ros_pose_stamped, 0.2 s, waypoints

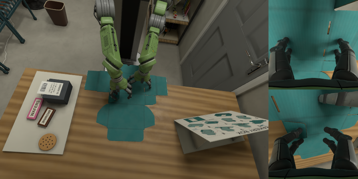R 687 2 874, 18 24 -95, -6 97 24, 59, tips 18 -37 147, 18 38 147, -18 38 147, -18 -38 147. L 581 105 834, 1 0 -100, -4 100 0, 126, tips 18 74 146, 18 -75 146, -18 -75 146, -18 74 146. Base. Camera 1019 -14 1637, -44 10 -89, -5 99 13
right_pose: {position: {x: 0.6873, y: 0.0018, z: 0.8738}, orientation: {x: -0.020, y: 0.988, z: 0.122, w: 0.093}}
right_gripper: {position: 0.0586}
right_thumb: {thumb_x: 0.0180, thumb_y: -0.0371, thumb_z: 0.1469}
right_index: {index_x: 0.0184, index_y: 0.0375, index_z: 0.1467}
right_middle: {middle_x: -0.0184, middle_y: 0.0378, middle_z: 0.1468}
right_ring: {ring_x: -0.0184, ring_y: -0.0382, ring_z: 0.1467}
left_pose: {position: {x: 0.5807, y: 0.1050, z: 0.8343}, orientation: {x: -0.018, y: 1.000, z: 0.001, w: 0.004}}
left_gripper: {position: 0.1261}
left_thumb: {thumb_x: 0.0185, thumb_y: 0.0744, thumb_z: 0.1460}
left_index: {index_x: 0.0184, index_y: -0.0747, index_z: 0.1459}
left_middle: {middle_x: -0.0184, middle_y: -0.0748, middle_z: 0.1463}
left_ring: {ring_x: -0.0184, ring_y: 0.0743, ring_z: 0.1461}
base: {forward: 0.0000, left: 0.0000, turn_left: 0.000}

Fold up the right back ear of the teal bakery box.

right_pose: {position: {x: 0.6876, y: 0.0098, z: 0.8616}, orientation: {x: -0.018, y: 0.990, z: 0.106, w: 0.088}}
right_gripper: {position: 0.0578}
right_thumb: {thumb_x: 0.0180, thumb_y: -0.0358, thumb_z: 0.1468}
right_index: {index_x: 0.0184, index_y: 0.0378, index_z: 0.1468}
right_middle: {middle_x: -0.0184, middle_y: 0.0380, middle_z: 0.1468}
right_ring: {ring_x: -0.0184, ring_y: -0.0381, ring_z: 0.1468}
left_pose: {position: {x: 0.5796, y: 0.1056, z: 0.8278}, orientation: {x: -0.019, y: 1.000, z: 0.001, w: 0.001}}
left_gripper: {position: 0.1180}
left_thumb: {thumb_x: 0.0179, thumb_y: 0.0725, thumb_z: 0.1469}
left_index: {index_x: 0.0184, index_y: -0.0728, index_z: 0.1475}
left_middle: {middle_x: -0.0184, middle_y: -0.0722, middle_z: 0.1472}
left_ring: {ring_x: -0.0184, ring_y: 0.0725, ring_z: 0.1469}
base: {forward: 0.0002, left: 0.0000, turn_left: 0.000}
